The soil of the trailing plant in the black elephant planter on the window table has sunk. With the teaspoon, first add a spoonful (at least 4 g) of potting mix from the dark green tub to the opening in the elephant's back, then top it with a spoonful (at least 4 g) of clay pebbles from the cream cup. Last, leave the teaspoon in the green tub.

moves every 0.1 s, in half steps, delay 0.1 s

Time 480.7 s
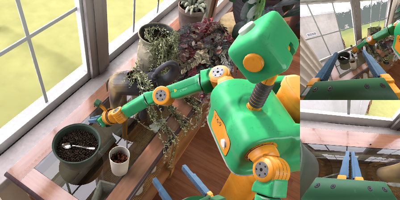C547 R448771462441570540556500583005e526700441 L524672344450517585587508549080e585701305

R504492498
R506486500
R504480498
R504474498
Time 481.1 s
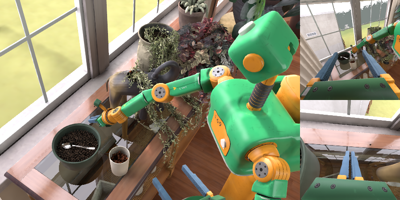C547 R448769462440569540556500583005e524696446 L524672344450517585587508549080e585701305

R504482498
hold
R504498501
hold
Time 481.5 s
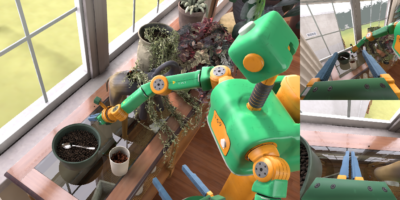C547 R448766461440569540556500583005e523693448 L524672345450517585587508549080e585701305

hold
hold
hold
hold
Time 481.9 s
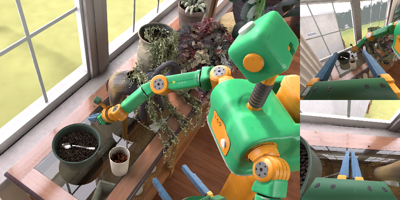C547 R448766462440570540556500583005e523693448 L524672345450517585587508549080e585701305

hold
hold
hold
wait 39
R501476490500496500500
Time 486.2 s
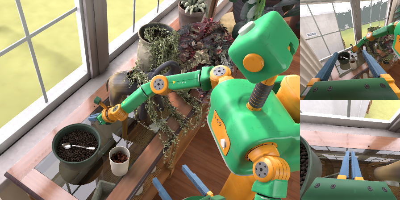C547 R448766461440570540556500583005e523693448 L524672345450517585587508549080e585701305

R500452479500494500500
R496432465499490499500
R494424452499486499500
R490424435499482499500
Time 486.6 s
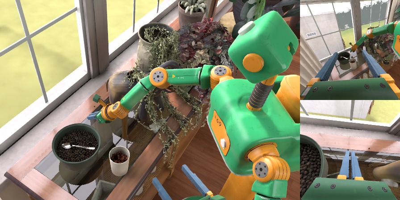C547 R447756456439570537551500586005e522683454 L524672345450517585587508549080e585701305

R488434426499482499500
R487454424499482499500
R487476430499484499500
R489510440499488499500
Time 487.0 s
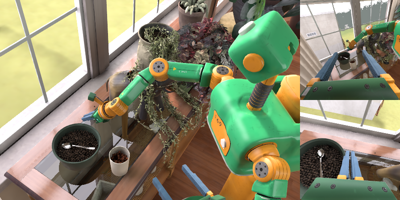C547 R444744439435571527539500592005e520677451 L524672344450517585587508549080e585701305

R491536450499492499500
R493544462500494500500
R497538473500496500510
R502522486
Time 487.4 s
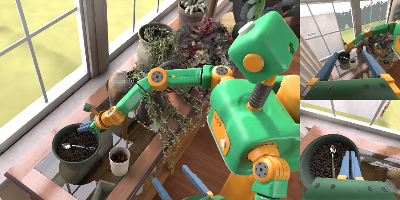C547 R443751431435572525535499594006e520684441 L524672344450517585587508549080e585701305

R503506497499498501500
R503500503
R504496504
R513480512500508500500
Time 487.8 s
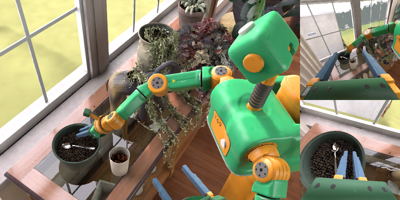C547 R443753430435572524534500594015e520685441 L524672344450517585587508549080e585701305

R520462523500518500500
R532454536499528499500
R541456547499534499500
R544478553500540500500
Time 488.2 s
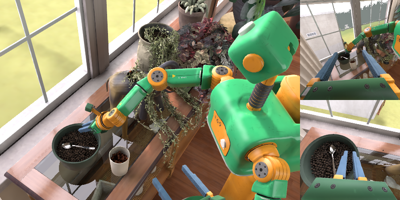C547 R448744436440572534549500587015e519678447 L524672344450517585587508549080e585701305

R544502553500542500500
R546518551499542499500
R546524551499542499500
R547530552500542497500
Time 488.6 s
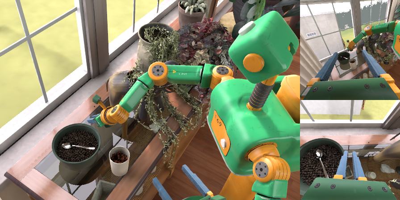C547 R457747446452573549572501569015e520680448 L524672344450517585587508549080e585701305

R547532552501540499500
R547540552501538499500
R547548552500536500500
R545552548500532500500
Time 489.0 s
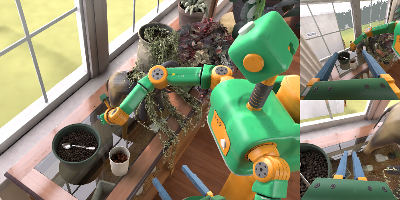C547 R465754456466573559587500550015e521685448 L524672344450517585587508549080e585701305

R539552540499526499500
R529546531499518499500
R520532520500512500500
R512516511
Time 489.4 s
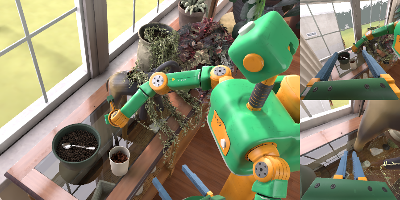C547 R471764464476573564594500534015e523691446 L524672345450517585587508549080e585701305

R507504504500502500500
hold
hold
hold
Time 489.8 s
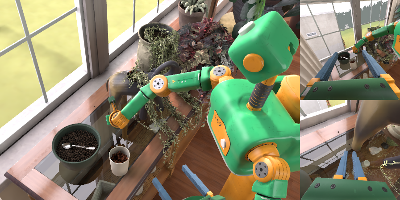C547 R472765464478573565595500533015e523692446 L524672344450517585587508549080e585701305

hold
hold
hold
hold
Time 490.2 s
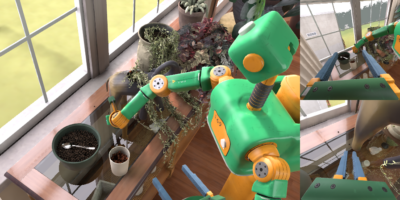C547 R472765464478573564595500533015e523692446 L524672344450517585587508549080e585701305

hold
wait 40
R500510506
R499520510
R499524513
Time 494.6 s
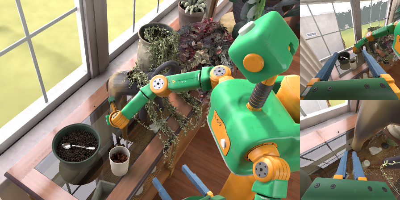C547 R472767465478573564595500533015e523694445 L524672344450517585587508549080e585701305

R499520513
R499514513
R501508508
hold
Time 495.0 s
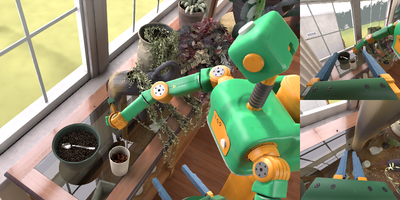C547 R471771467478573565595500532015e525697442 L524672344450517585587508549080e585701305

R503500503
R503500503
hold
hold
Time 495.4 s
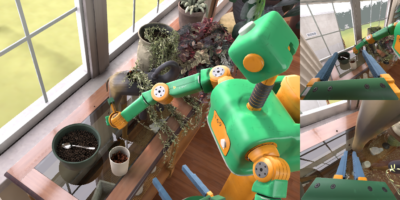C547 R471771468478573564595500533015e525697442 L524672344450517585587508549080e585701305

R504498501500500500493
hold
hold
hold
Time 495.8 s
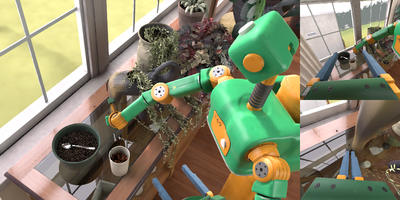C547 R471771468478573564595500533006e525697442 L524672344450517585587508549080e585701305

R503498500
R504494496
R505488491
R506480487
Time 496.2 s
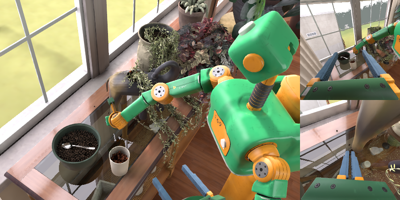C547 R471771467478573564595500533006e524696443 L524672344450517585587508549080e585701305

R508476485
R508482488
hold
hold
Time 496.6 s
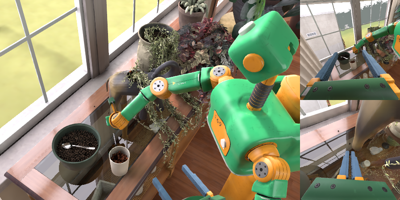C547 R472767464477573564594500533006e523693445 L524672344450517585587508549080e585701305

hold
hold
hold
hold
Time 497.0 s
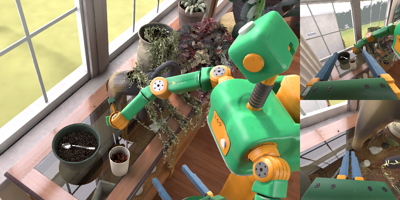C547 R472767464478573564595500533006e523693445 L524672344450517585587508549080e585701305

hold
hold
hold
hold
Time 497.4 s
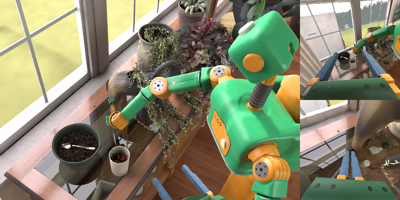C547 R472767464478573565595500533006e523693445 L524672344450517585587508549080e585701305

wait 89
R501494501e498492493 L501494501e499494501
R501480501e498478493 L501482501e499482501
R503464500e500464494 L504466501e500466500
R504452501e499454501 L504452501e499454499
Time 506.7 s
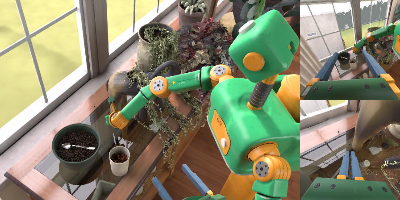C547 R472764464478573565595500533006e523689445 L524669344450517585587508549080e584697305

R504442501e496446507 L503442503e494446495
R503448503e499452504 L503448503e494452498
R503456503e500460497 L501456501e499458501
R504460501e502462494 L501460501e500460503
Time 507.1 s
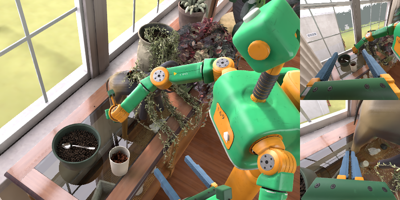C547 R472753464478573564595500533006e522679446 L524658345450517585587508549080e584687304

R503456500e501458496 L501458501e500456500
R503454500e500458497 L503456500e500456500
R503458503e500460494 L504460501e499460501
R503472503e503470487 L503472503e503468505
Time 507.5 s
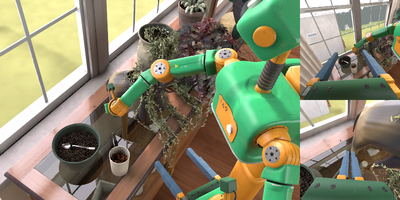C547 R472744464478573564595500533006e522670446 L524649344450517585587508549080e584678304

R503486503e503486487 L503486503
R503496500
hold
L501500501
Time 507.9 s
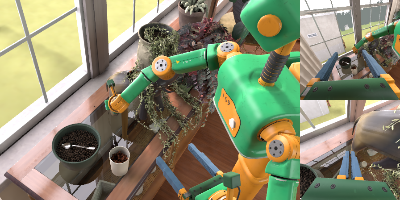C547 R472742464478573564595500533006e523668444 L524647345450517585587508549080e585676305

hold
hold
hold
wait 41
R498498487500486500500
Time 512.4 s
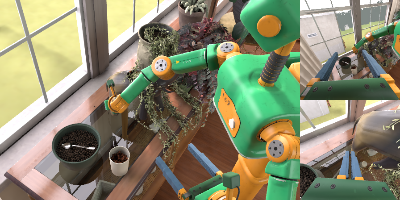C547 R472742464478573564595500533006e523668444 L524647345450517585587508549080e585676305

R493496472500474500500
R488496462500466500500
R485496460500462500500
R483498459500460500500
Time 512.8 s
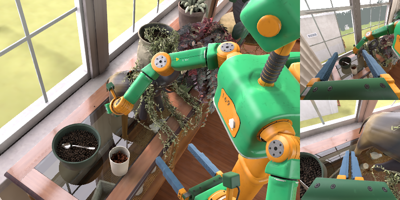C547 R469741457464573558585500553006e522665448 L524647345450517585587508549080e585676305

R482498460499460499500
R481500462500460500500
R478500462499460501500
R476500460499460501500
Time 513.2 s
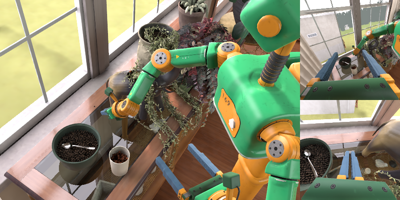C547 R464741449448573545566500575006e522664450 L524647345450517585587508549080e585676305

R478500462500460500500
R478500462500462500500
R476500460500460503500
R474502461500460503500
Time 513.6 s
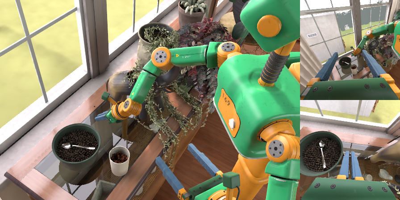C547 R458741439436572527539500592006e522663451 L524647344450517585587508549080e585676305

R474508461500460503500
R472524456499460501500
R472538456499460501500
R474546461500464503500
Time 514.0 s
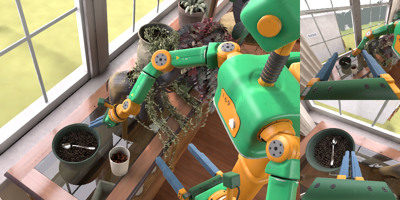C547 R453746431431571511515500599006e523667448 L524647345450517585587508549080e585676305

R478544467500470503510
R489526482
R498508493499494501500
hold
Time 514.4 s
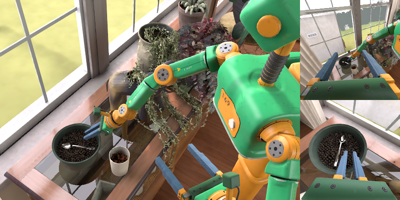C547 R449752426429571501501500600016e525673441 L524647344450517585587508549080e585676305

R506496502500500500500
R519478503500500497500
R535458499499498492500e484448563
R556444497498496487500e488434574
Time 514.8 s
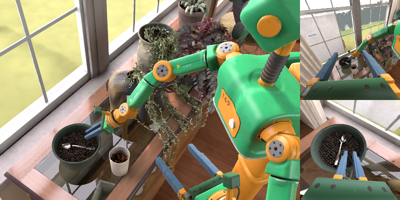C547 R453748426431572501501500600016e523668448 L524647344450517585587508549080e585676305

R573446496499494483500
R589470496499492480500
R600498492500490479500e514484547
R606516489502488480500
